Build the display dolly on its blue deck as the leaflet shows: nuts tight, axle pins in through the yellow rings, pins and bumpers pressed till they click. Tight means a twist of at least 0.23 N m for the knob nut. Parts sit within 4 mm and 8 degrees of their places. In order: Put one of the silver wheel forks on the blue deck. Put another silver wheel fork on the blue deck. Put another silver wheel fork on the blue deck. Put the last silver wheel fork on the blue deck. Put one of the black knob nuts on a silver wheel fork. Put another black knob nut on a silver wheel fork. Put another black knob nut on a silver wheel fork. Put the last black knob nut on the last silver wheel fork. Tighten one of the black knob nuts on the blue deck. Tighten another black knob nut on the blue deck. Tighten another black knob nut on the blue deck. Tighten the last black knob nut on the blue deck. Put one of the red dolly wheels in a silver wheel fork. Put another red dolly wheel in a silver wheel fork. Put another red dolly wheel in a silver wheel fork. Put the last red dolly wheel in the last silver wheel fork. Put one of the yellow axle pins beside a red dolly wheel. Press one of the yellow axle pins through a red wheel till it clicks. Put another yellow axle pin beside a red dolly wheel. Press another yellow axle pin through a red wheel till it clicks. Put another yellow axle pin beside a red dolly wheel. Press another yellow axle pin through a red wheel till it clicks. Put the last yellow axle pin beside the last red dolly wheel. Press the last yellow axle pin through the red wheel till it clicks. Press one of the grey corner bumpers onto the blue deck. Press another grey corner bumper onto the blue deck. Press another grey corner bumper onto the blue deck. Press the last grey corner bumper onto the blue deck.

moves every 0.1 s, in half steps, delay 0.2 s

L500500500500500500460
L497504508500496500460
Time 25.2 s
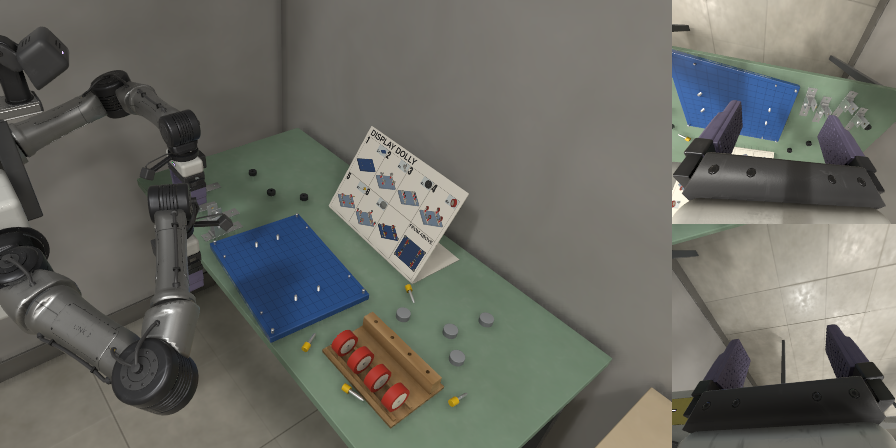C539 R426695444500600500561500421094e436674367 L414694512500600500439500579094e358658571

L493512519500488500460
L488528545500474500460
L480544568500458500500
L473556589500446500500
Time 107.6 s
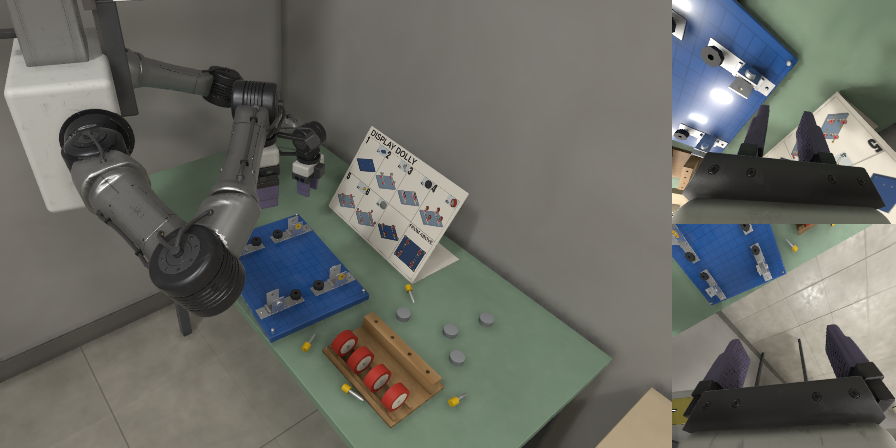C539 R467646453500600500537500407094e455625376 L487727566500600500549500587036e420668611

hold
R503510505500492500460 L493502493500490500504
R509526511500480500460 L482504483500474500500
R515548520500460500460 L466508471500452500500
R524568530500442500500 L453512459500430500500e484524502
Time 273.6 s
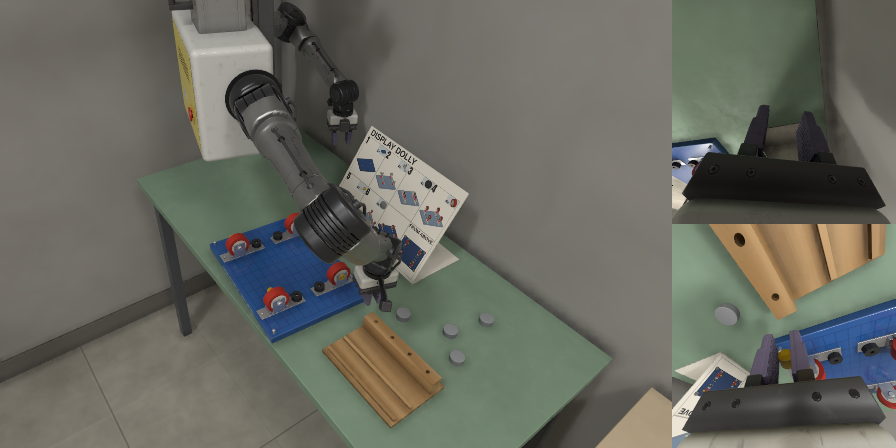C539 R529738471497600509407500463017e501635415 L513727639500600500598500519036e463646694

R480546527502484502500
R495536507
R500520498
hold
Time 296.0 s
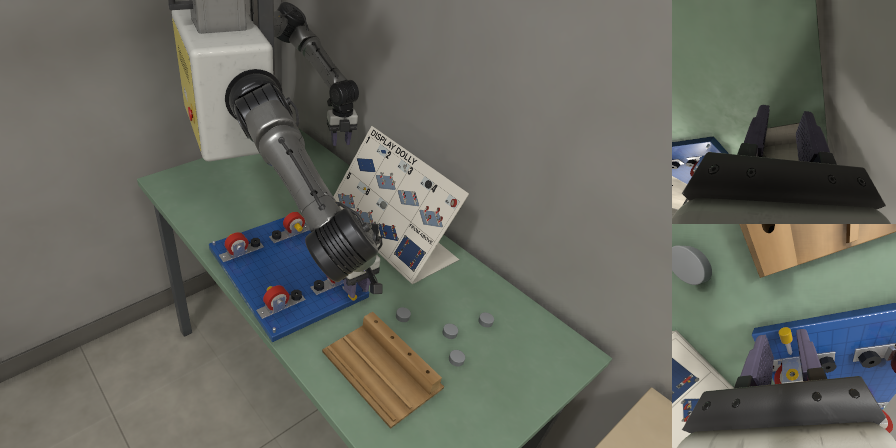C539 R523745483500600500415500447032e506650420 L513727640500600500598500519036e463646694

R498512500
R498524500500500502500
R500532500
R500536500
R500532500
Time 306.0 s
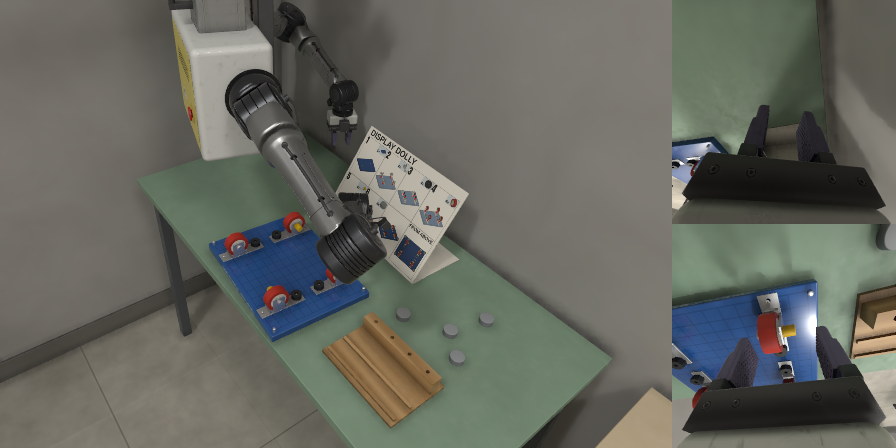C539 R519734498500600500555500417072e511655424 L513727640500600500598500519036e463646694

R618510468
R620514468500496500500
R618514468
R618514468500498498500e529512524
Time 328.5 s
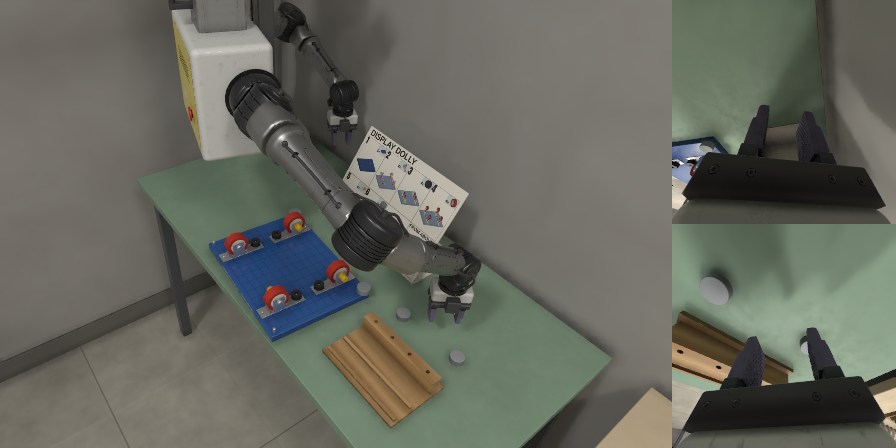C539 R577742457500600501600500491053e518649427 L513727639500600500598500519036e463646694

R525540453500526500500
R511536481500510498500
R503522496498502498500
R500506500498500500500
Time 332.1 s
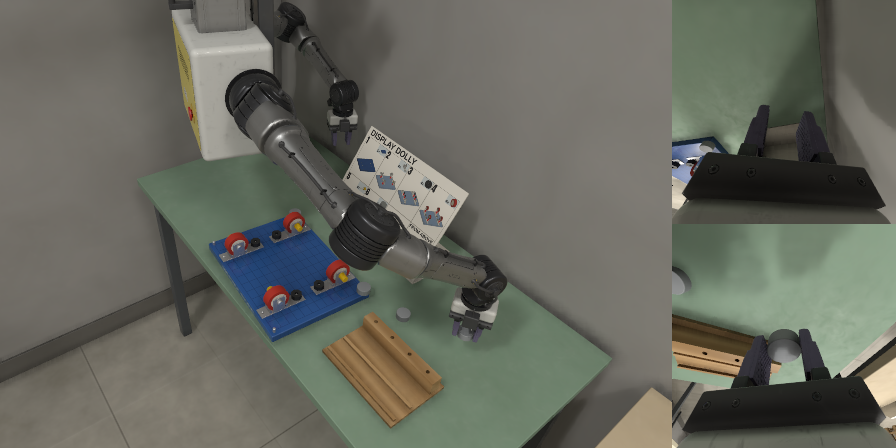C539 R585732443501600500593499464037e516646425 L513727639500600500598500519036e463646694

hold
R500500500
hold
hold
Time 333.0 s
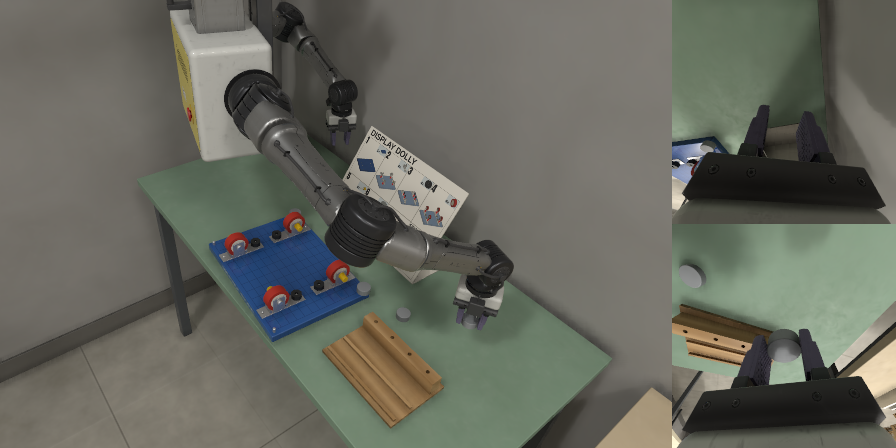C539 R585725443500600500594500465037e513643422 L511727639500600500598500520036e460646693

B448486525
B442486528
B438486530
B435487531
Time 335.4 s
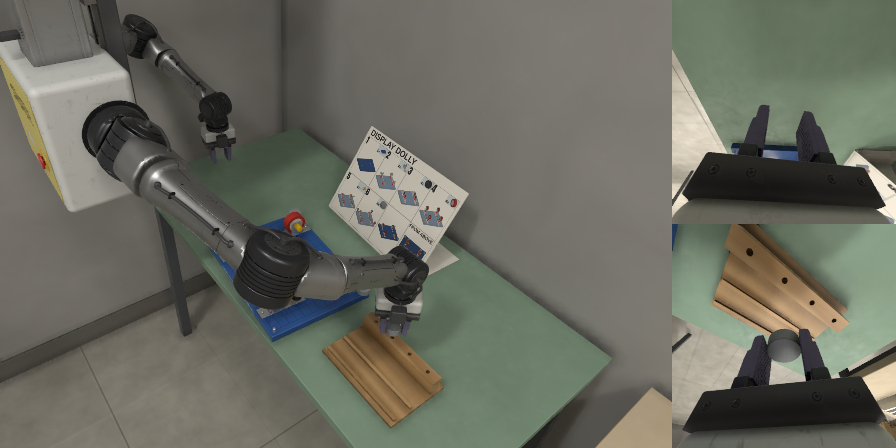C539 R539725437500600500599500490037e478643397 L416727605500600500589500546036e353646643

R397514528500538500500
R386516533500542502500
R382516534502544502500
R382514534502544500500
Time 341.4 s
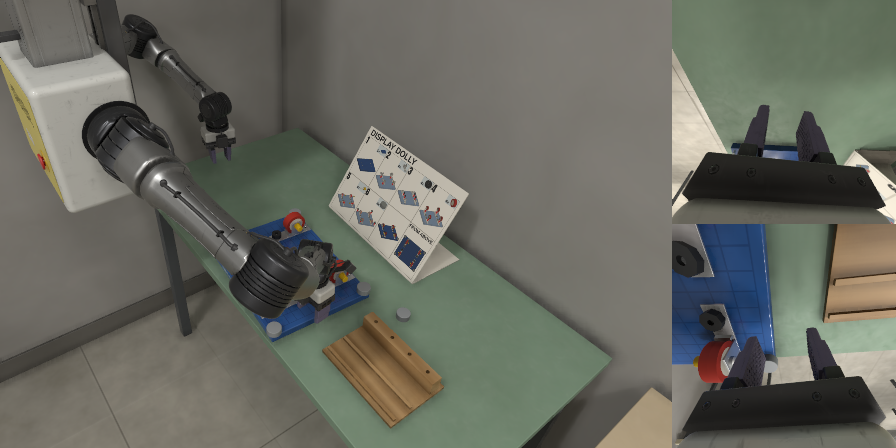C539 R498742462500600500570500428053e477649397 L416727605500600500589500546036e352646643

R619500529500474498500e534522557
R619500529500474498500
R619502529500474498500
R617508529498476498500
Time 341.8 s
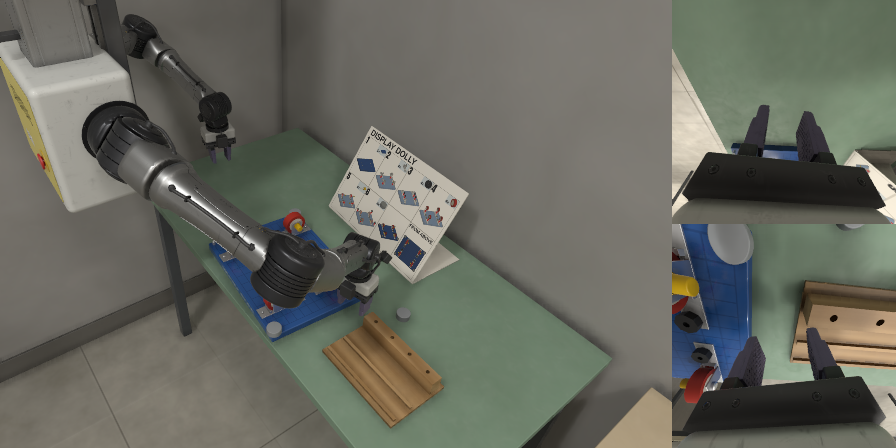C539 R524742468500600501582500443053e483654408 L416727605500600500589500546036e352646643

R609518527498478498500
R597532526500478500500
R568540518500484500500
R535538509498492498500
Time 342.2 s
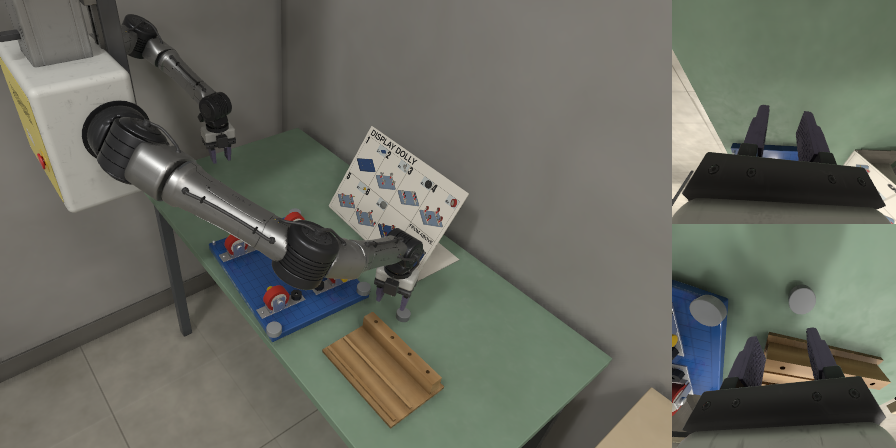C539 R550746475499600501592501460053e491663431 L416727604500600500589500546036e353646643

R510526499
hold
hold
hold
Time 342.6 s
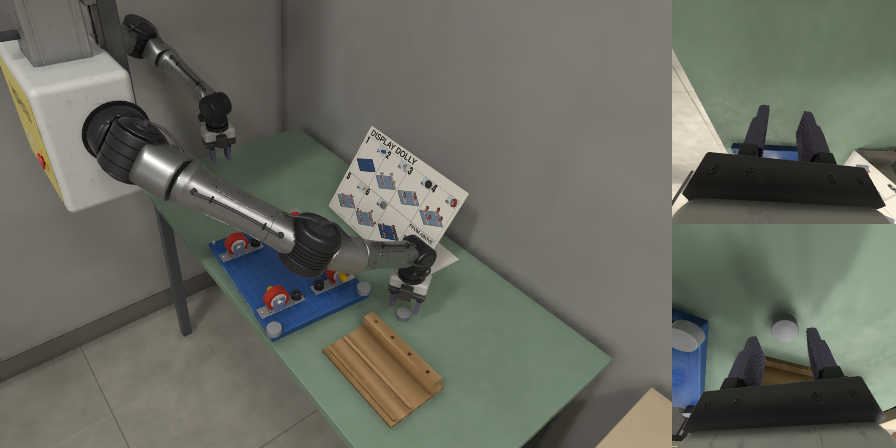C539 R555751476500600500593500463053e492667439 L415727604500600500589500546036e353646643

R502512500
R502522500
R500530502
R500532500
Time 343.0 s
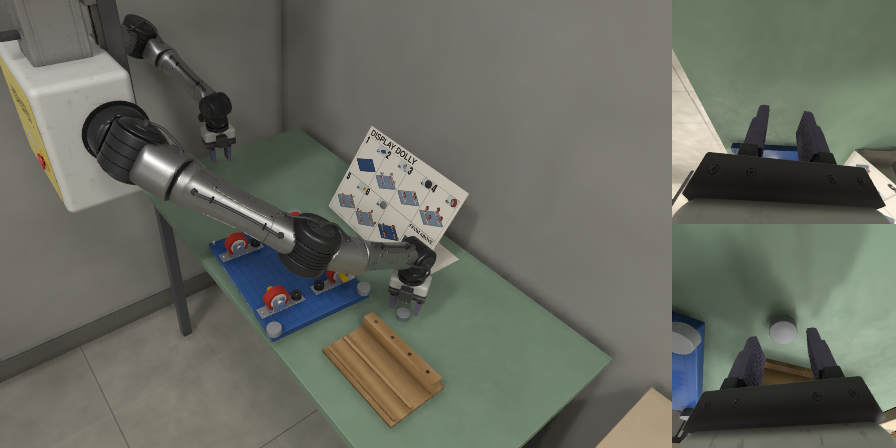C539 R555753476500600500593500463053e492668439 L416727604500600500589500546036e352646643

R500530500
R500522500
R500512500
hold
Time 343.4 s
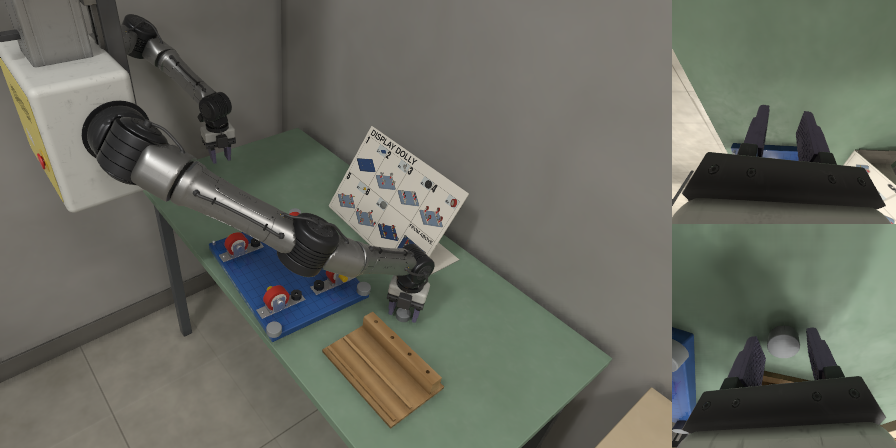C539 R555759476500600500593500463053e491672444 L415727604500600500589500546036e352646643

hold
R500500500500500500460
R500502500500500500460
R500500500500500500460
hold
R500500500500500500460
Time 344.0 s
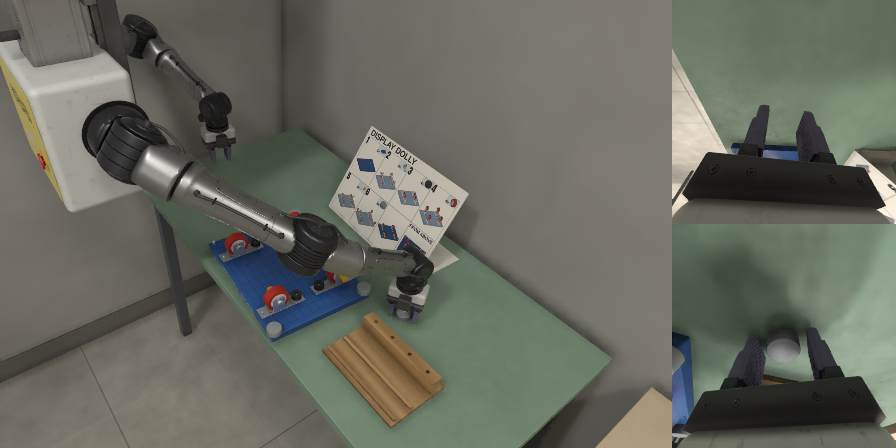C539 R555760476500600500593500463053e491673446 L416727604500600500589500546036e352646643

R500500500500500500460
R500500500500500500490
R500500500500500500490
R500500500500500500490
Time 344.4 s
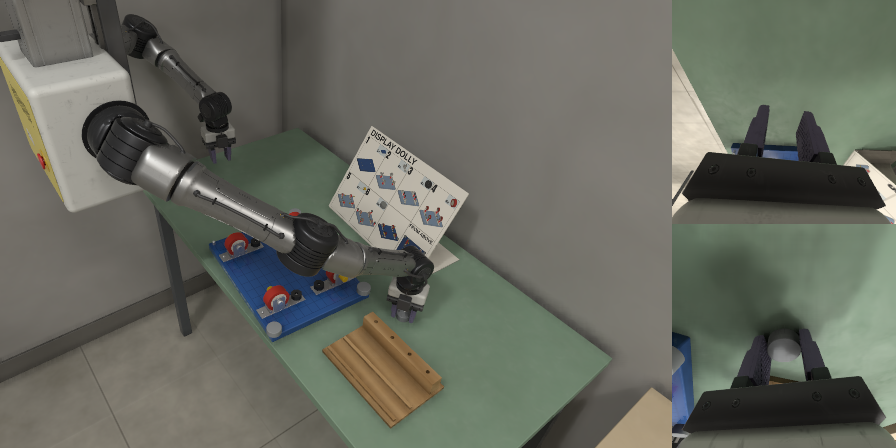C539 R555760476500600500593500463037e491673445 L416727604500600500589500546036e352646643

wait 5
R500484500
R498464500
R494432501e511452449
R485406506500502500500
R466394515500506500500
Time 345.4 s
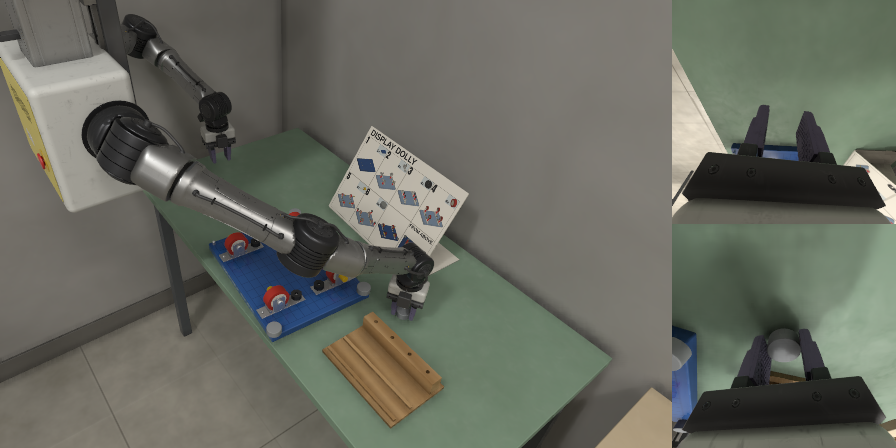C539 R555756476500600500593500463037e491671442 L415727605500600500589500546036e352646643

R444400524500508502500
R418424535500510502500
R399452544502512502500
R388478549502514502500
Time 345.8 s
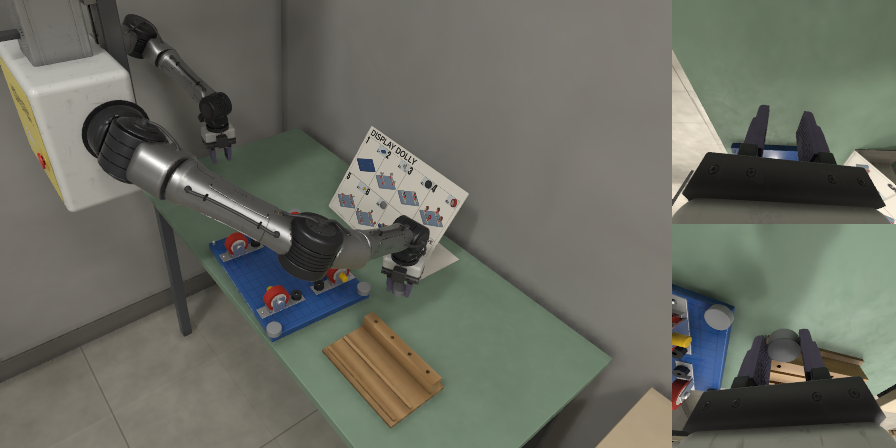C539 R548735479501600500592499460037e492658427 L416727604500600500589500546036e353646643

R384492548500516502500
R382498550500516502500e499500496
R384502550500516502500
R384500550502516500500
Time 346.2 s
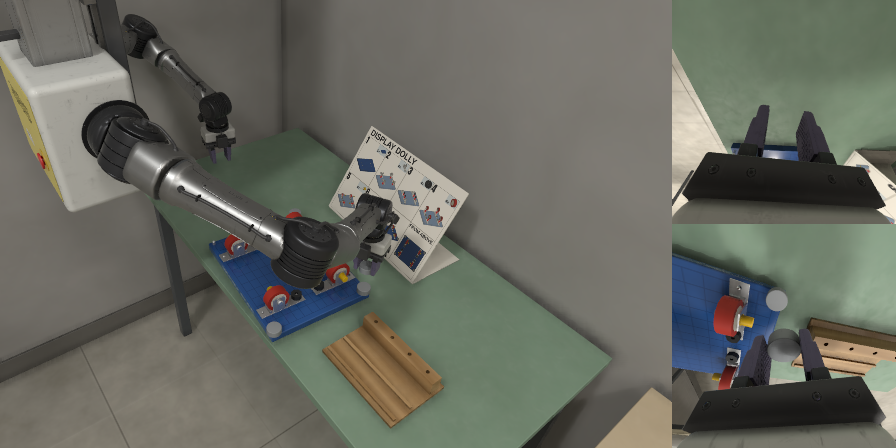C539 R522729490501600500586499450037e490655420 L415727604500600500589500546036e353646643

R382502550502514500500
R384502550500514502500
R386500551500516502500
R384500550500516502500
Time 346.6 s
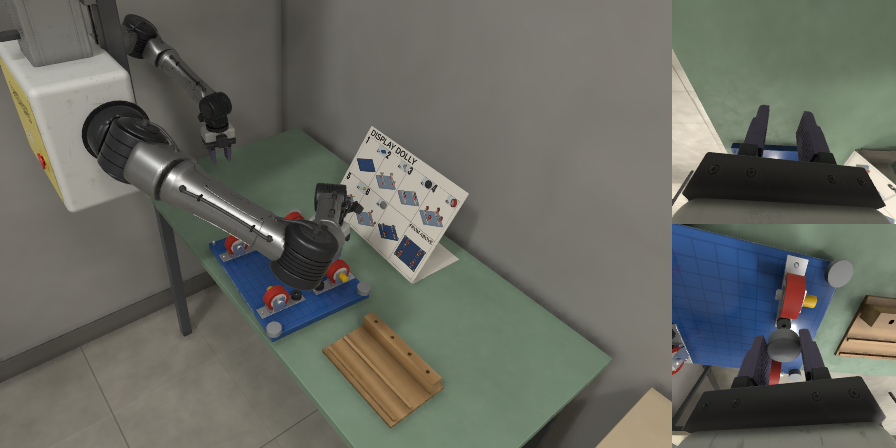C539 R500729499501600500581499441037e490658422 L416727604500600500589500546036e353646643

R384500550500514502500e504538557
R384500550500514500500e503542567
R386500551500516500500
R386502549500516502500
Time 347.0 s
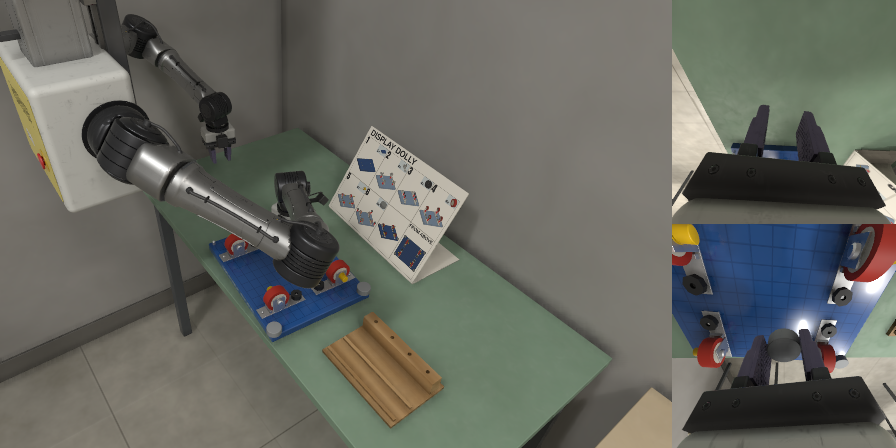C539 R475729510500600500574500433037e491666432 L416727604500600500589500546036e353646643

R384500548500514500500
R384500548500514500500
R386506549500514500500e464560596
R390520549502514500500e455560593
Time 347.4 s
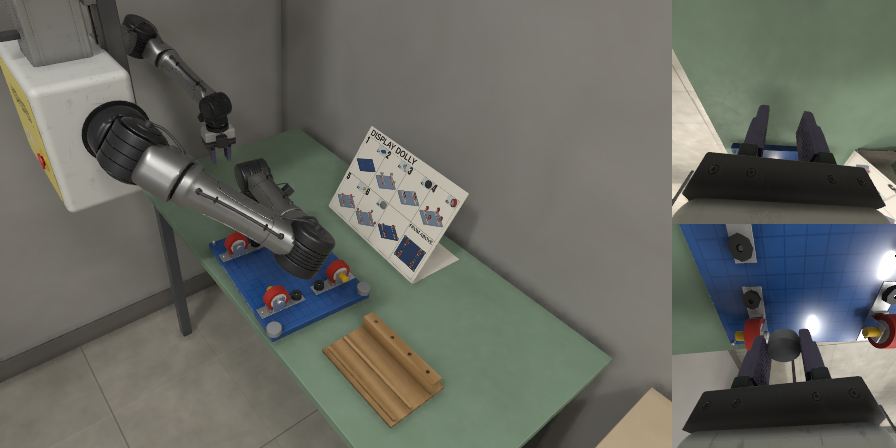C539 R451729521501600500566499425037e488678449 L416727604500600500589500546036e353646643

R397536544502514502500e444562581
R421556531500510502500e446554551
R453568518500506500500e458540522
R481558507
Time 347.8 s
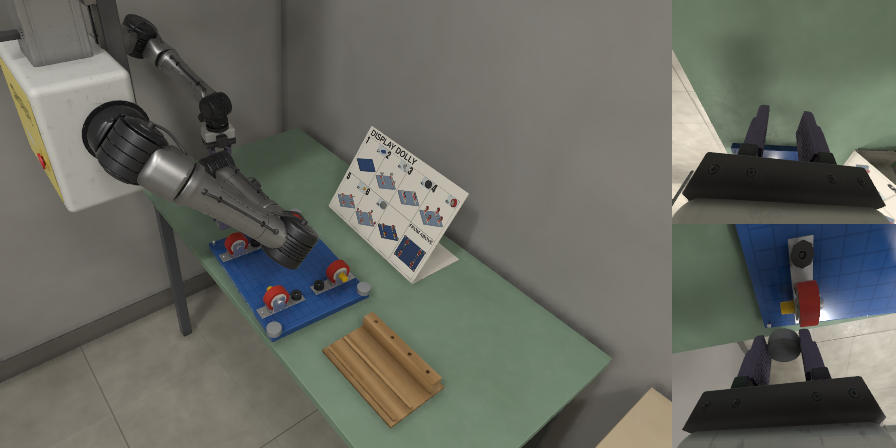C539 R427733531500600500557500418037e479692468 L416727605500600500589500546036e353646643

R496538501
R502518500
hold
hold
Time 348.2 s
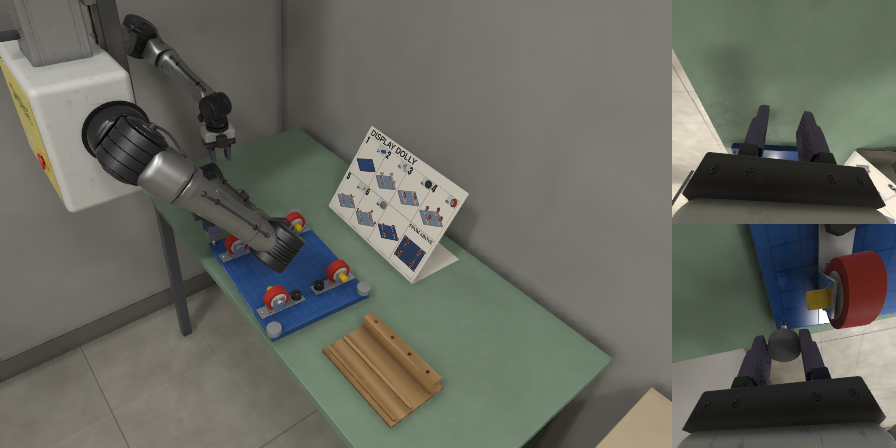C539 R420745534500600500555500417037e473698471 L415727604500600500589500546036e353646643

hold
R500508500
R500516500
R500520500
R500522500
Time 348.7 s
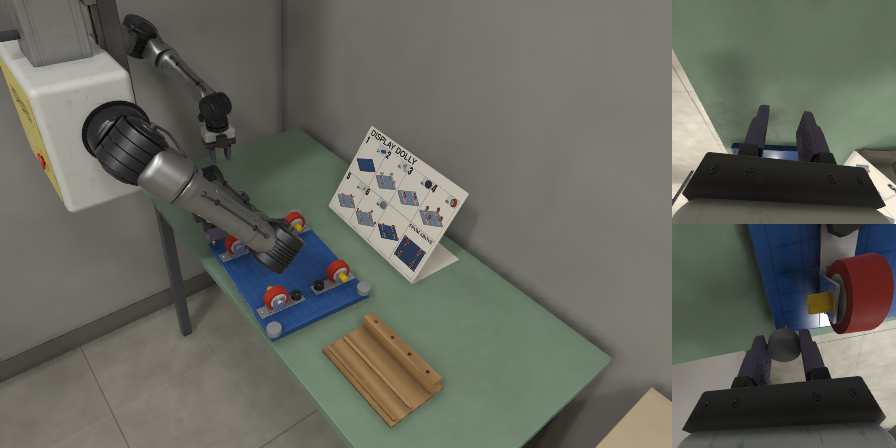C539 R421746534500600500555500417037e472698471 L416727604500600500589500546036e352646643

R500522500
R500518500
R500512500
hold
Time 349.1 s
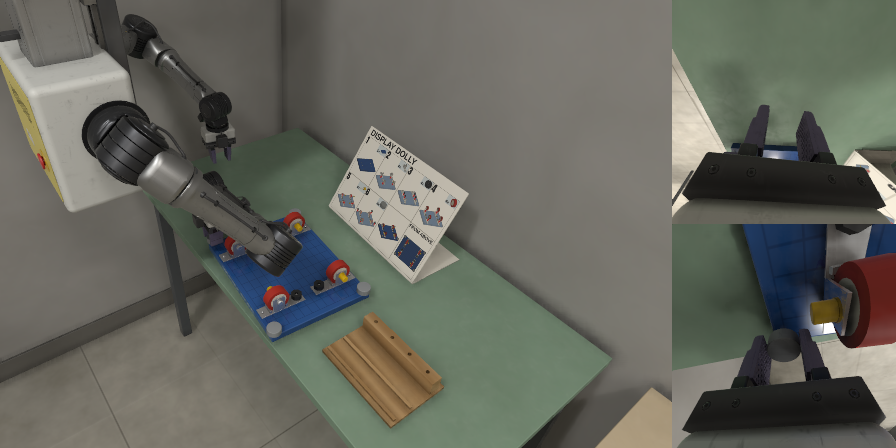C539 R420751534500600500555500417037e471699470 L416727604500600500589500546036e352646643

hold
hold
R500504500
R500508500
R500512500
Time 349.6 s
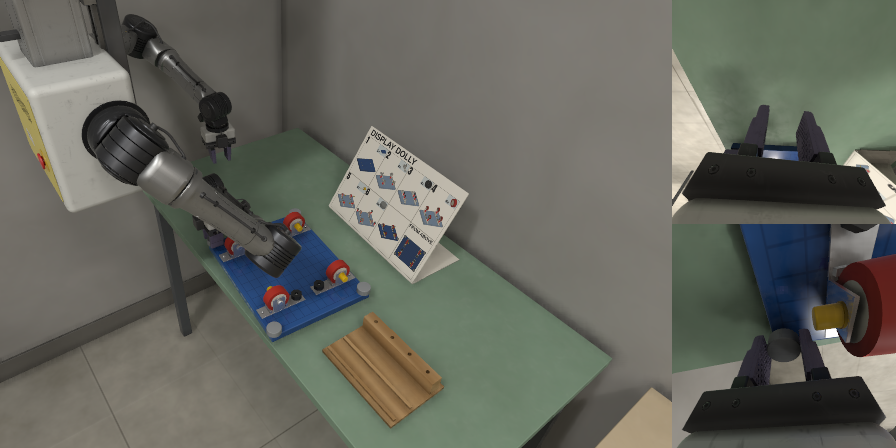C539 R420752534500600500555500417037e471700470 L415727604500600500589500546036e352646643

R500514500
R500514500
R500518500
hold
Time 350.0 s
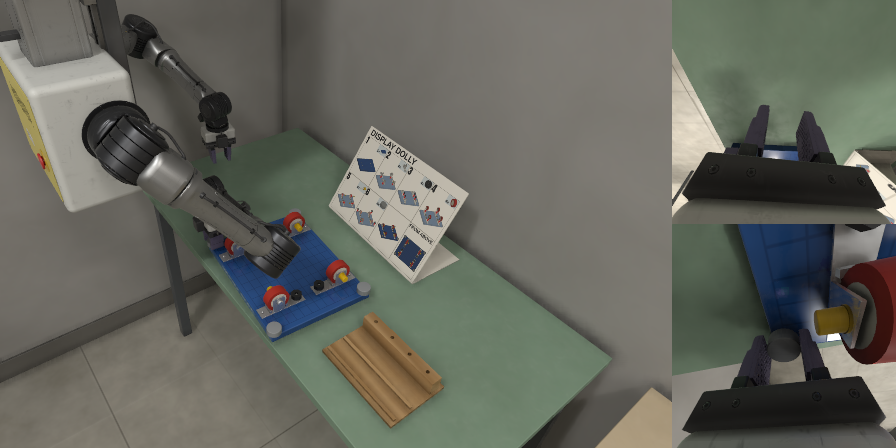C539 R420754534500600500555500417037e470700469 L416727604500600500589500546036e352646643

hold
hold
R500510498
R500506498
R502500498
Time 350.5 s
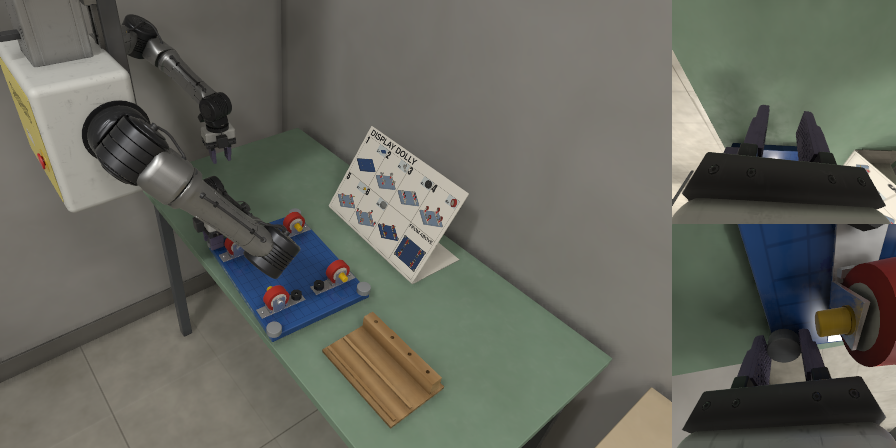C539 R420754534500600500555500417037e470701469 L416727604500600500589500546036e353646643

R502496500
hold
hold
hold
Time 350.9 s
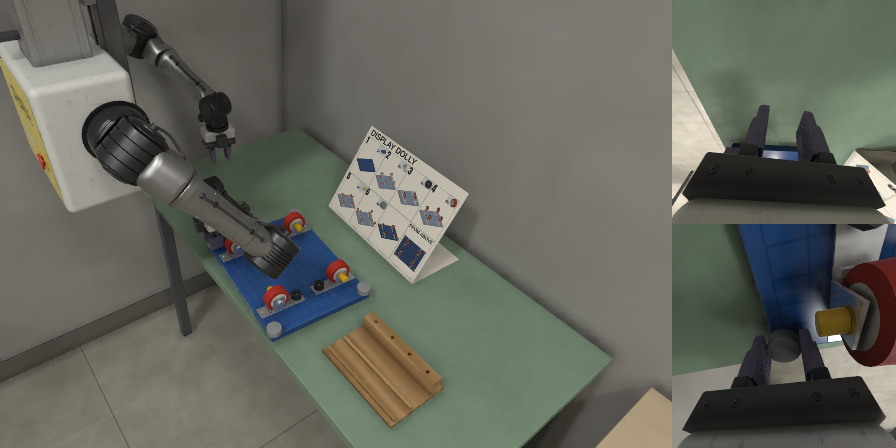C539 R420754534500600500555500417037e470701469 L415727605500600500589500546036e352646643

R500496498500502500511
hold
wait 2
R502498500
hold
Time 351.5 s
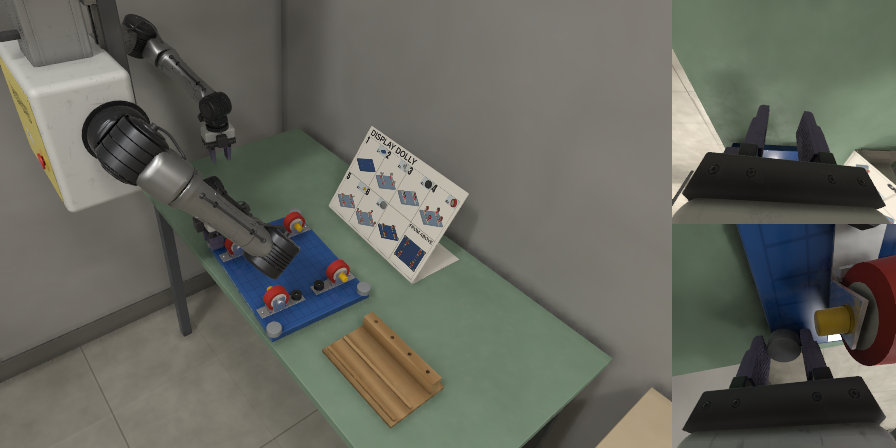C539 R420754534500600500555500416044e470701469 L415727605500600500589500546036e352646643

R500500500500500500540
R500492500500500500540e507494507
R500478500500500500537e509490507
R500454500e511486510
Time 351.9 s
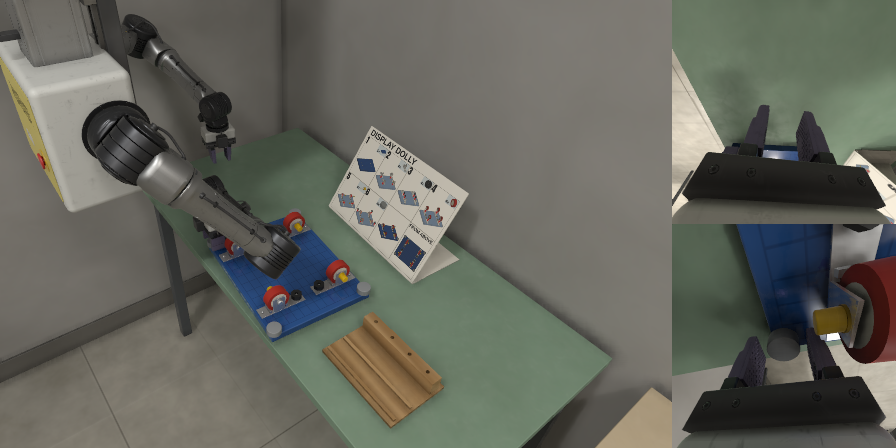C539 R421754534500600500555500416057e470700469 L416727605500600500589500546036e352646643

R500430500
R500408500
R500396498
R500398500e525464536
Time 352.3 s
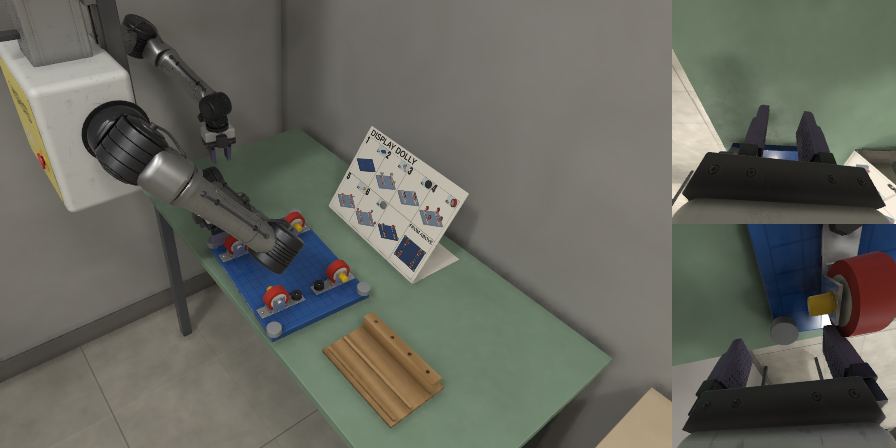C539 R420744534500600501555500416093e473698471 L415727605500600500589500546036e352646643

R500406502e541438550
R502428502e544430549
R502454500e531442537
R498476498e517464521
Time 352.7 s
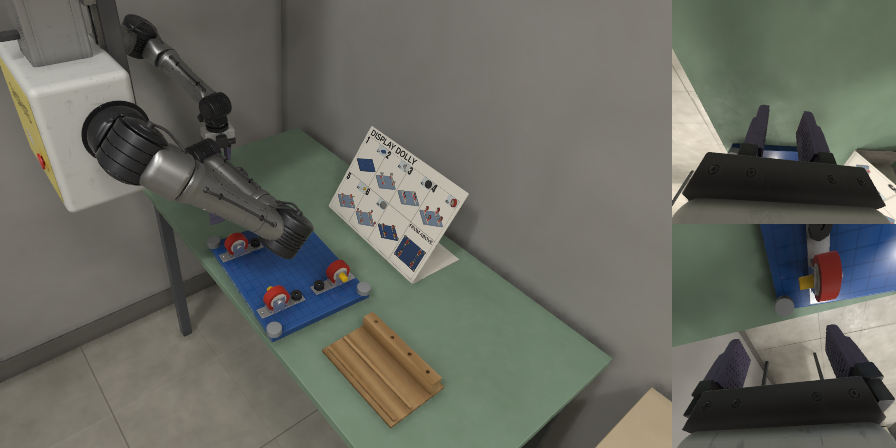C539 R420721534500600501555501416094e481685480 L415727605500600500589500546036e352646643

hold
hold
hold
hold
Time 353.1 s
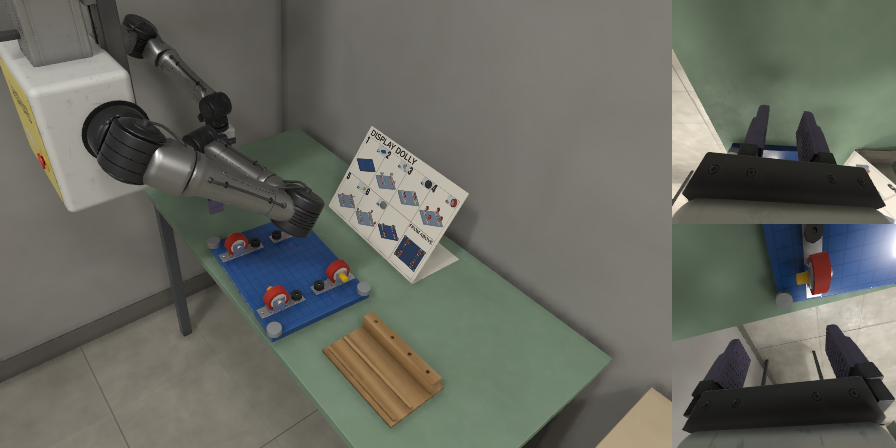C539 R420716534500600500555500416094e484681483 L416727605500600500589500546036e352646643

hold
hold
hold
hold
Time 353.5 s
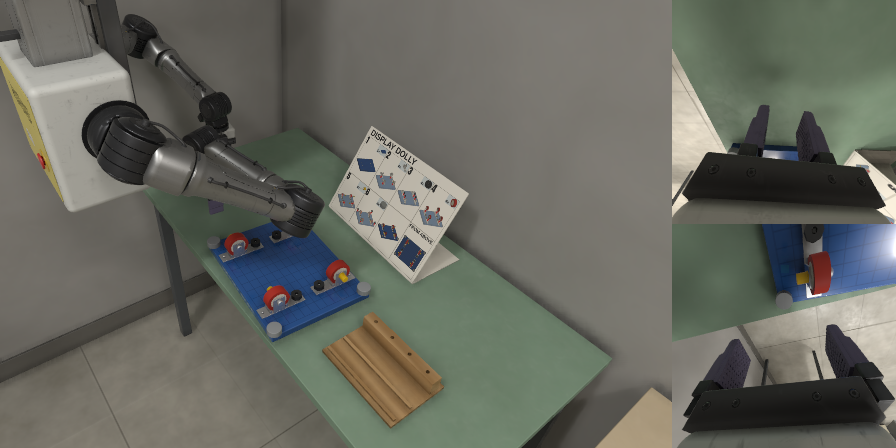C539 R420716534500600500555500416094e484681483 L416727604500600500589500546036e353646643

hold
hold
hold
hold
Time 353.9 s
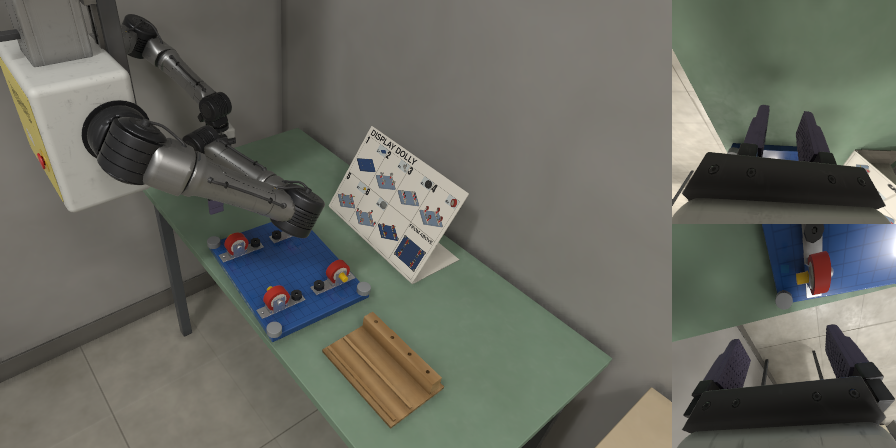C539 R420716534500600500555500416094e484681483 L416727604500600500589500546036e353646643

done
